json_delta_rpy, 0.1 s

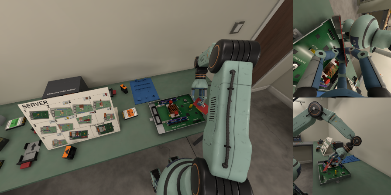R 328 -231 132, -70 25 -67, -32 73 61, 0, tips 0 -9 144, 9 7 146, -3 1 144. Base. Camera 40 186 696, 59 -17 -79, -27 -96 0

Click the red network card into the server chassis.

{"arm": {"grip": 0.16}, "base": {"forward": 8.5, "left": 11.5, "turn_left": 0.0}}
